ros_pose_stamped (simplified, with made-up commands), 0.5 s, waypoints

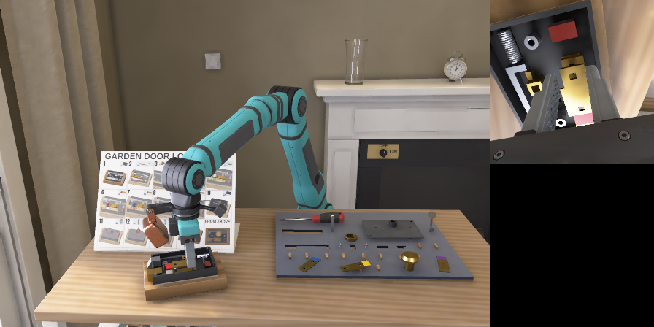R 797 -365 78, 0 0 -100, 95 31 0, 28. Camera 1788 -126 681, -94 -9 -33, -8 100 -3
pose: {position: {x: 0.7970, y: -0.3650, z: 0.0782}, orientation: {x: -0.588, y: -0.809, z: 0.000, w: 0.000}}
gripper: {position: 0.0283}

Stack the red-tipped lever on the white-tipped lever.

pose: {position: {x: 0.7974, y: -0.3650, z: 0.0696}, orientation: {x: -0.591, y: -0.806, z: 0.003, w: -0.003}}
gripper: {position: 0.0000}
